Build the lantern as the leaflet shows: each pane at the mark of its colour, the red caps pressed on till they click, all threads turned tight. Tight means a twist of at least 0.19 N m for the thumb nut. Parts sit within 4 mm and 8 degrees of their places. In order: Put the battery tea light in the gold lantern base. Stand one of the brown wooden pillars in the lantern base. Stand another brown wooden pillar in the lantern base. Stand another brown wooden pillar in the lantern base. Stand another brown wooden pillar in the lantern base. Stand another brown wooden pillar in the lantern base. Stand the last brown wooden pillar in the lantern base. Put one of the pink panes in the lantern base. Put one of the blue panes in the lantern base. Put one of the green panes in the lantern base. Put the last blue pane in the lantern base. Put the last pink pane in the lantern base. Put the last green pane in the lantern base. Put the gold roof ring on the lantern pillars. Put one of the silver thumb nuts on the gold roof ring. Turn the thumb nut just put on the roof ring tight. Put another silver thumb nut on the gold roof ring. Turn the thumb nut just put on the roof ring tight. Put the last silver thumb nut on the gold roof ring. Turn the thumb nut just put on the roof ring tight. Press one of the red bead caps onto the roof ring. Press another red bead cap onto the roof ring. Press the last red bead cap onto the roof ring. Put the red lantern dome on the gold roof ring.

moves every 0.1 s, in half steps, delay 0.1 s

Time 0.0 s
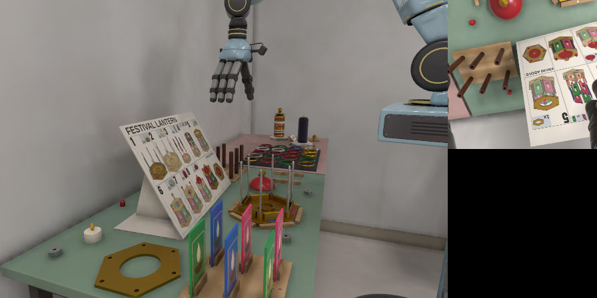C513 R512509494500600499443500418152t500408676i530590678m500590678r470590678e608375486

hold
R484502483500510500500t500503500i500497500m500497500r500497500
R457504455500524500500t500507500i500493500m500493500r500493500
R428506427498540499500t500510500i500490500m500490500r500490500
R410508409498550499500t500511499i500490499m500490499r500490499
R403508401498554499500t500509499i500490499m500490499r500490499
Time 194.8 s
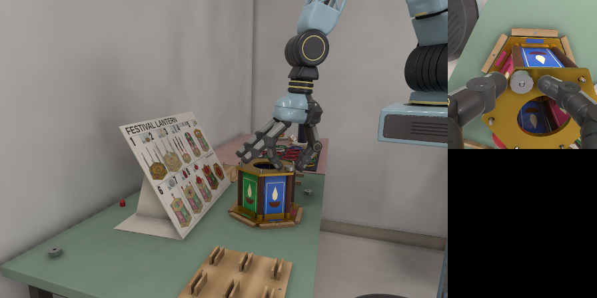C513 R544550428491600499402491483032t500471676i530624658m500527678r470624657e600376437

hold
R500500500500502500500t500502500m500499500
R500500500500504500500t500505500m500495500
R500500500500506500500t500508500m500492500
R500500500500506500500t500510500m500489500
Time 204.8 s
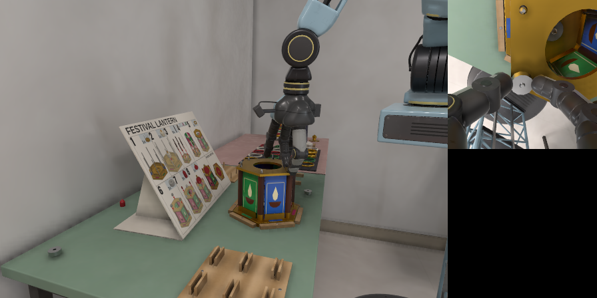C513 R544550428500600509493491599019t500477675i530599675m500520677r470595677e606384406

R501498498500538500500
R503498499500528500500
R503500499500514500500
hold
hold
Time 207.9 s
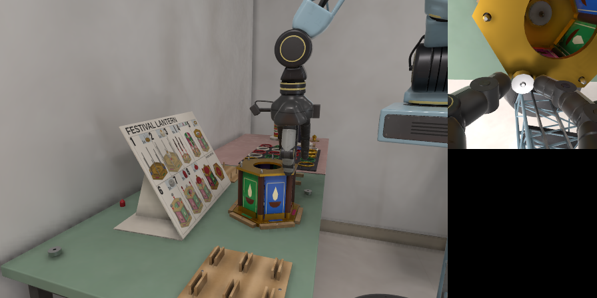C513 R544550428502600509517490598024t500475675i530599675m500523678r470594677e606385403

R499498502500404500500i500505497m500502500r500506497
R500498500500404500500i500513492m500502500r500516491
R502500501498404499500t500499500i500518488r500517491
R502500501498404499500t500499500i500515490r500516490
R501500503498406499500t500499500i500513490m500501500r500515489
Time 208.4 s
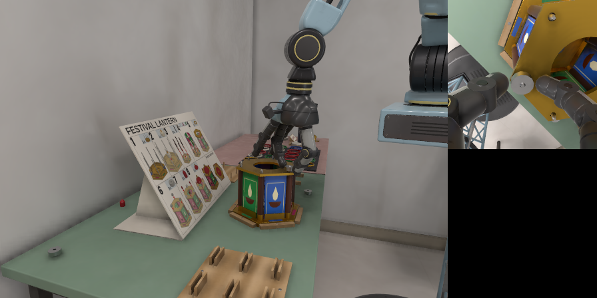C513 R544550428495600507436491577030t500473676i530613666m500526678r470610668e604379419

R500498500500408500500i500508493r500512491
R502498501500412500500t500499500
R501498503498414499500i500504496r500504497
R501498503498436499500r500502498
R499500502498470499500i500505496r500502498
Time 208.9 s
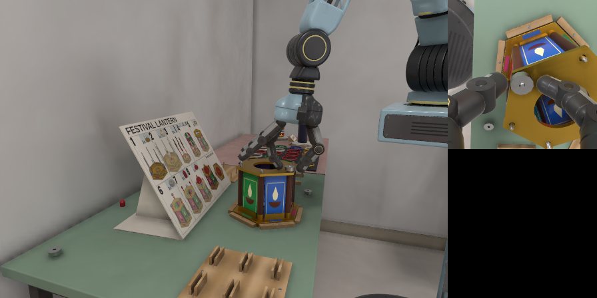C513 R544550428491600501401491508032t500472676i530620661m500526678r470623658e601376433

Ri500505496
Ri500504496
Ri500501499
Ri500502498
Ri500502498
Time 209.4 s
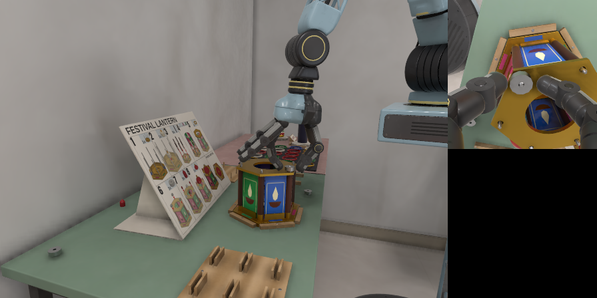C513 R544550428492600500400492502032t500471676i530622659m500526678r470625657e601376434

Rt500503500m500496500
R502500501500504500500t500507500m500493500
Rt500510500m500490500
R502500501500506500500t500502500m500497499
R500500500500506500500t500506498i500501499m500488496r500496504
R500500500500506500500t500512494i500497502m500479490r500493506
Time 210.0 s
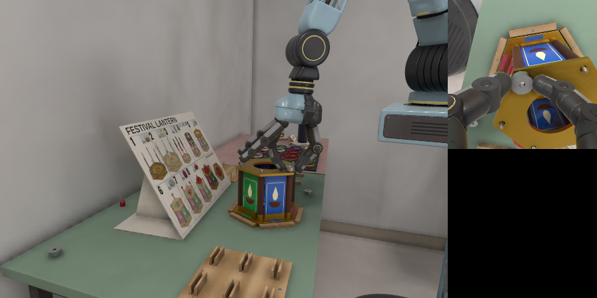C513 R544550428492600500400492505022t500476676i530621660m500521678r470625657e601376434

R500500500500514500500t500516493i500493505m500474488r500493506
R500498500500526500500i500493506r500492506
R500498500500536500500t500517494i500495503m500474489r500492506
R500498500502538501500i500498501r500492506
R502498501502538501500i500497502r500492505e511504463
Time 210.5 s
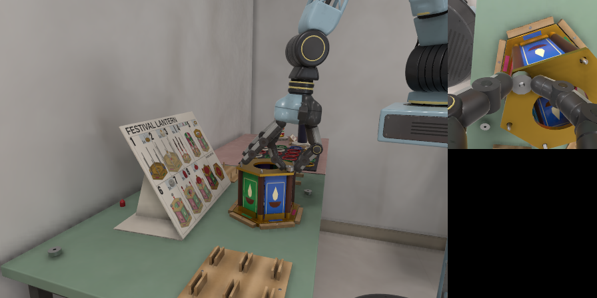C513 R544550428492600502404492525018t500478675i530610669m500519677r470613666e602377429

R503498499500538500500i500493504r500492505
R500498500500540500500r500493504
R500498500500540500500i500496503r500493504
R500498500500538500500i500495502r500494503
R500500500500538500500i500497501r500495502
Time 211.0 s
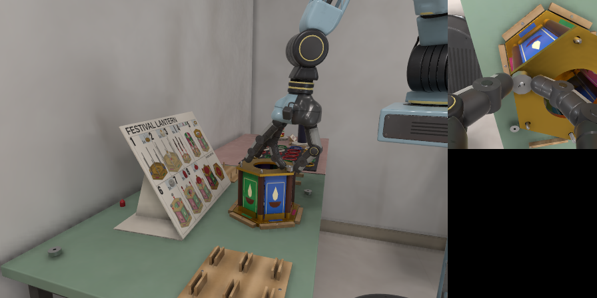C513 R544550428493600505418492556018t500478675i530604673m500519678r470602673e603378422

R500498500502538501500i500501499r500496502
R500498500502538501500i500497501r500496502
R500498500500538500500
R502498501500538500500
R500498500500538500500i500496502r500498500
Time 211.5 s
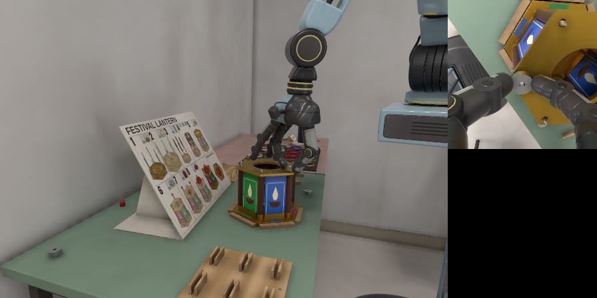C513 R544550428495600507441491581018t500478675i530598675m500519678r470596676e604380416

R500500500500538500500
R500500500500540500500
R502498501500540500500e508510468
R503498499500538500500
R503498499500538500500
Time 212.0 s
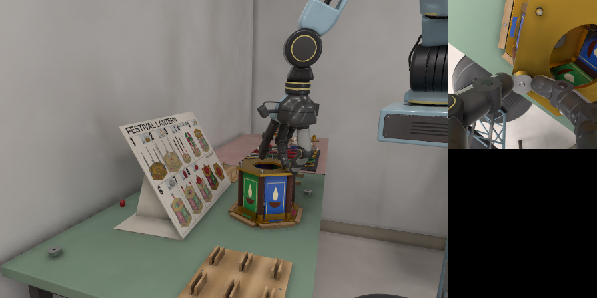C513 R544550428498600509473491596018t500478675i530595676m500519678r470594676e605382409

R500498500500538500500
R500498500502538501500
R500498500500538500500
R502498501500538500500
R502498501500530500500
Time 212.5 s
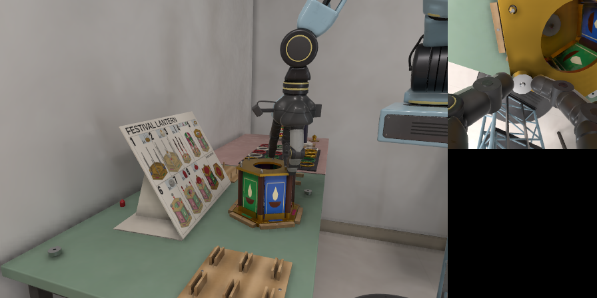C513 R544550428501600509506491599018t500478675i530595677m500520678r470594676e606385403

hold
hold
R502500501500502500500
R503498499500512500500
R502498501500524500500
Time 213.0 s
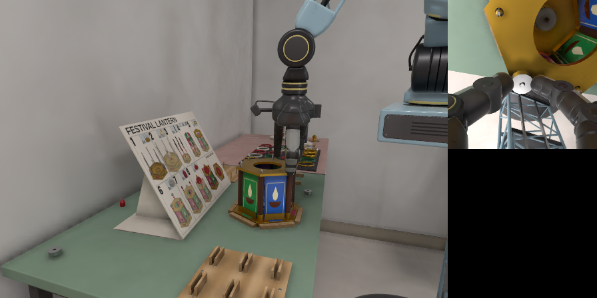C513 R544550428502600509517490598018t500478675i530595677m500519678r470594676e606386401

R502500501500532500500
R500498500500534500500
R500498500500532500500
R502498501500530500500
R502498501500520500500
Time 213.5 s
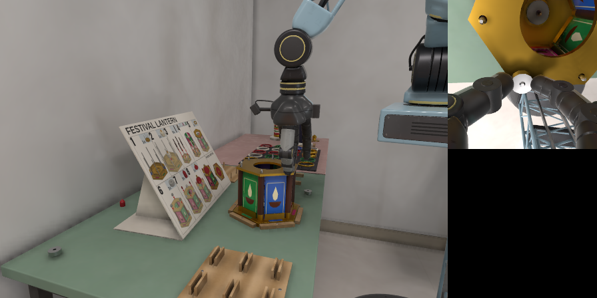C513 R544550428504600509543490590018t500478675i530595677m500519678r470594676e606388397

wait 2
Rt500512495m500480492
R503500499500498500500t500504499m500493498
Rt500499500m500501500
R501498498500492500500
R502500501498462499500t500499500
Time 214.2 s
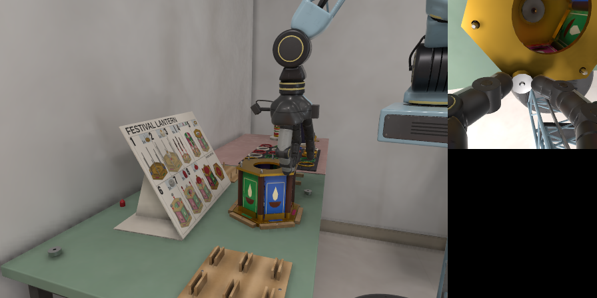C513 R544550428505600509548490587021t500477676i530595677m500521678r470594676e606388397

R502500501498428499500m500500499
R501500503500408500500t500497500i500502499m500502500r500502499
R500498500500402500500t500495500i500511494m500505500r500511495
R503498499500402500500t500495500i500517491m500505500r500516491
R502498501500404500500t500497500i500522486m500503500r500521488
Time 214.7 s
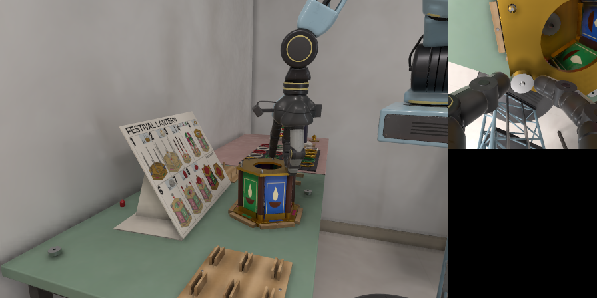C513 R544550428499600509482491598029t500473676i530601674m500525678r470600673e605382409

R502500501500404500500t500499500i500516489r500519488e493480557
R500500500498404499500i500512491r500513490
R499500502498406499500i500508494r500506494
R500498504498408499500r500505496
R503498504500412500500i500502498r500503497
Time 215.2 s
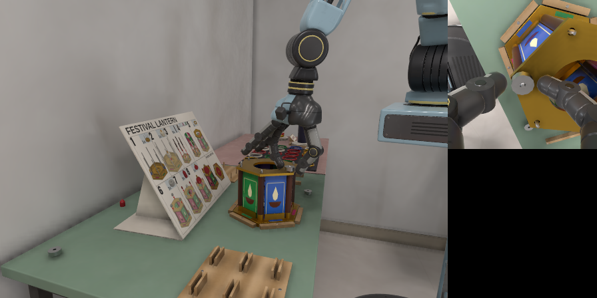C513 R544550428493600505414491551033t500471676i530623658m500527678r470619662e603378425

R502498501500414500500i500502498
R500498500498436499500r500505496
R500500500498470499500r500503497
Rr500506495
hold
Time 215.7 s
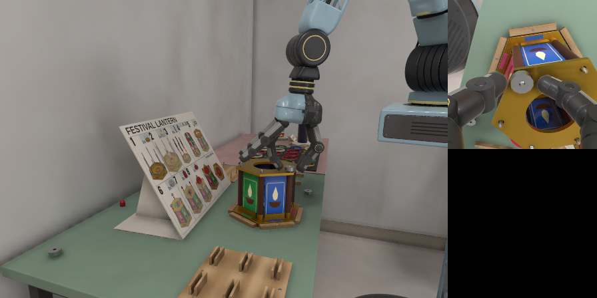C513 R544550428491600501400491501033t500471676i530622659m500527678r470620662e601376434

R499498502
Rt500502500m500498500
R499500502500502500500t500506500m500495500
R502502501500504500500t500509500m500491500
R502502501500506500500t500511500m500490500
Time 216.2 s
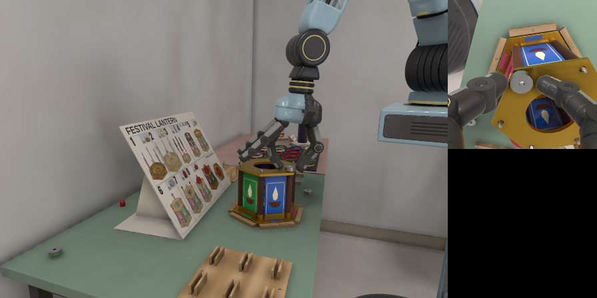C513 R544550428491600501400491502027t500474676i530622659m500524678r470624657e601376434

R500500500500506500500t500504499i500501499m500494498r500499500
R500500500500506500500t500509496i500498501m500484493r500496503
R498500499500508500500t500515492i500494505m500474487r500493506
R500500500500520500500t500516492i500493506r500492506
R500498500500532500500t500519493i500494505m500474489r500492506
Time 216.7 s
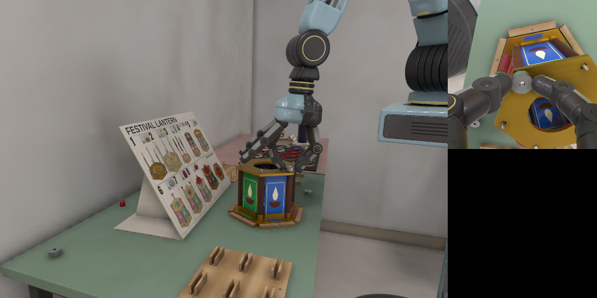C513 R544550428491600501401491509019t500477675i530616665m500519677r470620661e601377432

R500498500500538500500t500518493i500495504r500492506
R500498500500540500500i500495503r500492505
R500498500500540500500i500497502r500492505e510504465
R500498500500538500500i500498501r500492505
R500498500500538500500i500496503r500492505
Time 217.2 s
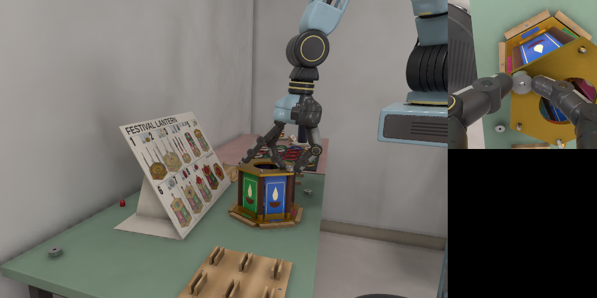C513 R544550428493600504409492541019t500478675i530609670m500519677r470607670e603378425

R500498500502538501500i500496502r500492505
R500498500502538501500
R500498500500538500500i500501499
R500498500500538500500
R500498500500540500500
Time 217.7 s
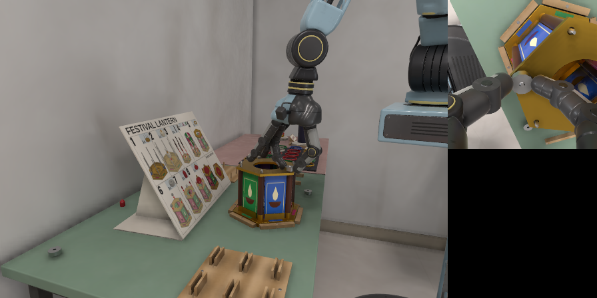C513 R544550428494600506428492569018t500478675i530601675m500519677r470598675e604379418

R500498500500540500500
R500498500500538500500
R500498500500538500500
R500498500502538501500
R500498500500538500500
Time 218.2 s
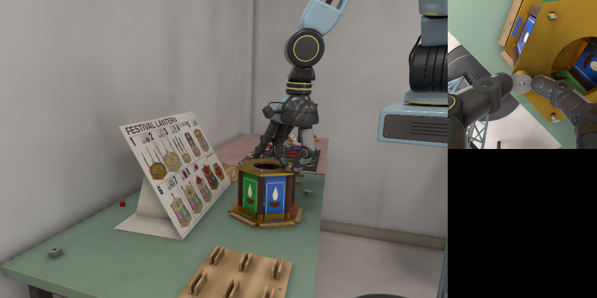C513 R544550428497600508456491589019t500478675i530603673m500519678r470598676e605381412

R500498500500538500500
R500498500500538500500
R500498500500540500500
R500498500499540502500
R500498500499538502500
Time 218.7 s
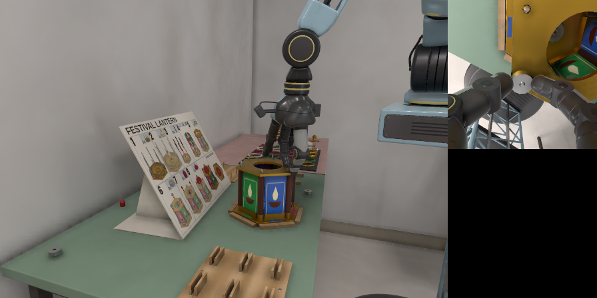C513 R544550428500600509489491599019t500478675i530603673m500520678r470598676e606384406

R500498500500538500500
R500498500500534500500
R500498500500522500500
hold
R502498501500502500500
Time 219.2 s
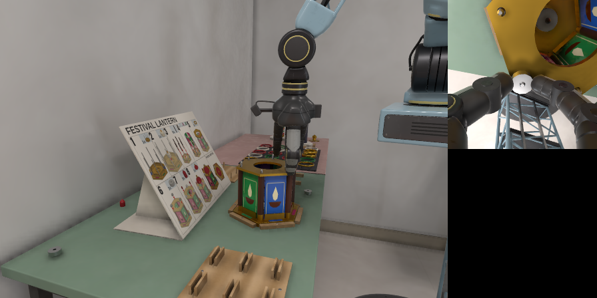C513 R544550428502600509515491598019t500478675i530603673m500520678r470598676e606385403

hold
hold
hold
R500498500500514500500e502506486
R500498500500526500500
R500498500500532500500
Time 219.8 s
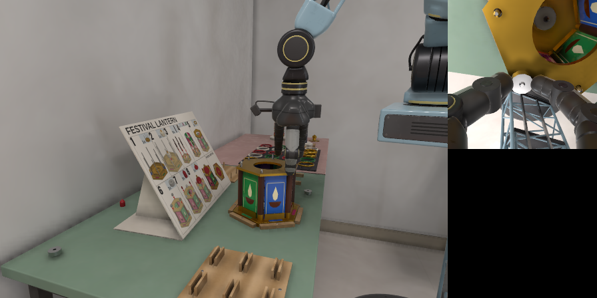C513 R544550428502600509524491597019t500478675i530603673m500520678r470598676e606386400

R500498500500534500500
R502498501500534500500
R502498501500532500500
R500498500500520500500
hold
